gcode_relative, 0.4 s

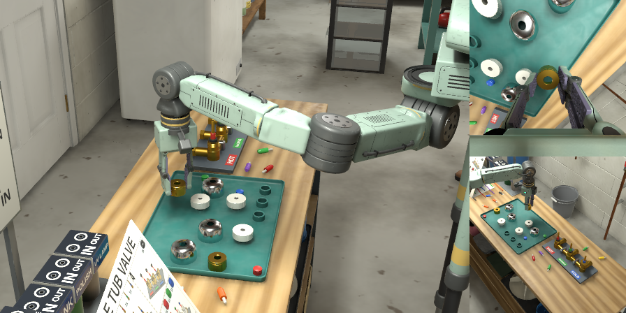R 739 241 105, 1 0 -100, 78 62 1, 37. Camera 205 1430 869, 28 -84 -47, -95 -32 1

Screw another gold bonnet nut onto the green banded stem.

G91 G1 X4.8 Y-49.3 Z17.7 A-0.3 B0.1 C16.0 S0.3
